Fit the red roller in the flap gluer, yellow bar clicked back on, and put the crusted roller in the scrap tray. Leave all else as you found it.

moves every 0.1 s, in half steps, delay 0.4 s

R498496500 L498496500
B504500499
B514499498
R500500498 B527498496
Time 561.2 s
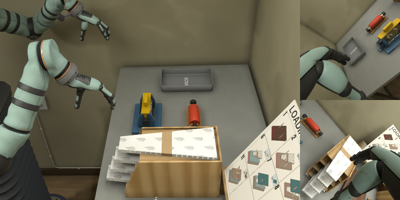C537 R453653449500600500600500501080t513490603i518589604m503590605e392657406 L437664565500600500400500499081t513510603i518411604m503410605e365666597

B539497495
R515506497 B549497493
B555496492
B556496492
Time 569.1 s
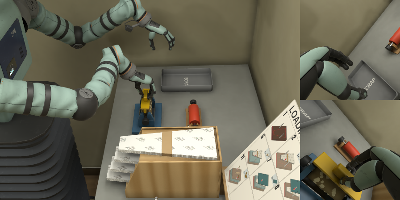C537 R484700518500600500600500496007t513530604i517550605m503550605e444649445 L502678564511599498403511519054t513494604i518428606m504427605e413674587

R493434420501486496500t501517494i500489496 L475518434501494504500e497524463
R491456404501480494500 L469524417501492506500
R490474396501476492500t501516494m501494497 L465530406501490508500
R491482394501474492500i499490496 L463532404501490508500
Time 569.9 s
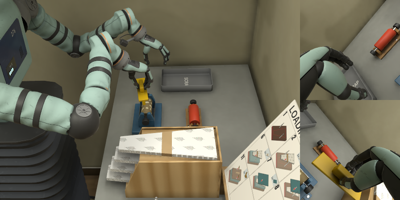C537 R483673493506600502599494510009t512528604i518549605m503550605e448642416 L495685545506600499401506512054t513494604i518428606m504427605e412680576

R497494467500492498500 L478556453
R498496488 L486542472500500502500
L492526487
L496512497
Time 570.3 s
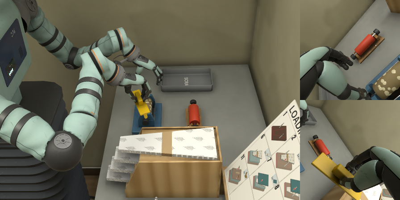C537 R482670473511599504595488528009t512528604i518550605m504550605e441642392 L487694525501600500400501506054t513494604i518428606m504427605e410686564

hold
R498496500
L498496500
hold
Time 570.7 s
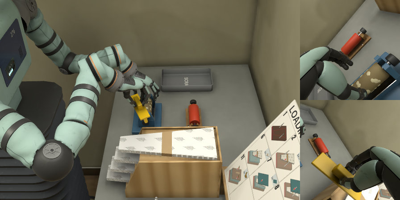C537 R482669469512599504594487531009t513528604i518550605m504550605e438641387 L484704518500600500400500504054t513494604i518428606m504427605e406688560

hold
R498498502
L500498502
hold
L498496502
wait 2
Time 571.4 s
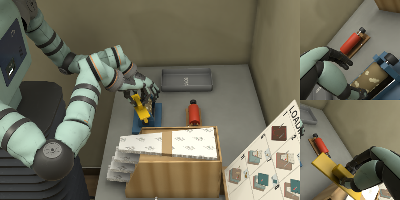C537 R482669469512599504594487531009t513528604i518550605m504550605e438641388 L484705518500600500400500505054t513494604i518428606m504427605e406688561

L498510502
L498522502t500496500i500501500m500503500
L498536500t500494500i500504500m500505500
L496544499t500494500m500505500
L496540501t500495500i500504500m500505500
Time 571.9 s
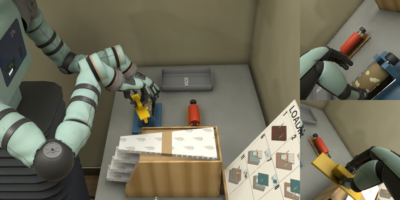C537 R482669469512599504594487531009t513528604i518550605m504550605e438641388 L484705518500600500400500505054t513494604i518428606m504427605e406688561

L498528502t500496500i500504500m500505500
L498512500t500496500i500505500m500505500
Lt500496500i500505500m500505500
L498498500500500498500t500496500i500506500m500499500
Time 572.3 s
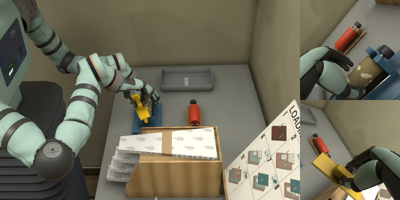C537 R482669469512599504594487531009t513528604i518550605m504550605e438641388 L484714518499600500400499505045t513489604i518431606m504432605e404689563

Lt500497500i500503500m500502500
Lt501486498i500509498m500505499
Lt502477494i499515496m500509498
Lt502474492i499517495m500509497
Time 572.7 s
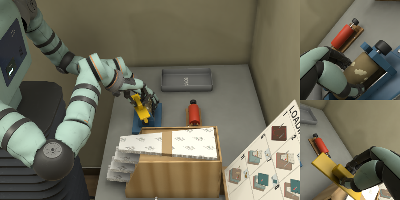C537 R482669469512599504594487531009t513528604i518550605m504550605e438641388 L484717518500600500400500505037t513485604i518436606m504436606e403689563

L498494500t502473492i499519495m500511497
L498486500
L498472500
L498452500i500518495
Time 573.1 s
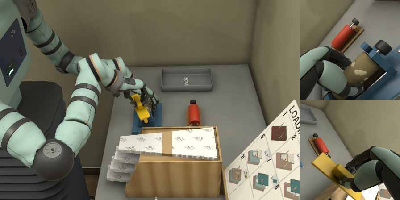C537 R482669469512599504594487531009t513528604i518550605m504550605e438641388 L484717518500600500400500505034t513484604i517437605m503437605e403689563

L500434502e519496493
L507422511500494500500e528494486
L515422524500486498500e529494478
L527450538502476498500e525492483
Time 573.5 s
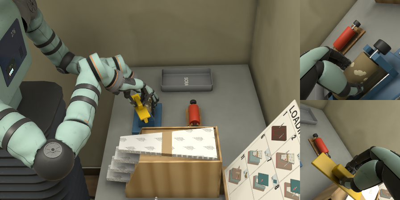C537 R482669469512599504594487531009t513528604i518550605m504550605e438641388 L484714518500600500400500505033t513484604i517438605m503437605e403689563

L535482549502468498500
L539498554503466496500
L541506556503466496500
L541506556503464496500
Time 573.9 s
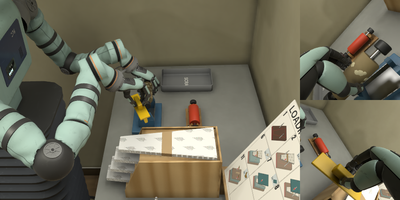C537 R482669469512599504594487531009t513528604i518550605m504550605e438641388 L487698522501600500400501497033t513484605i517438605m503437605e408688560

L539506554503464494500
L539506554503466494500
L539506556503466496500
L541504556505464497500e532482502
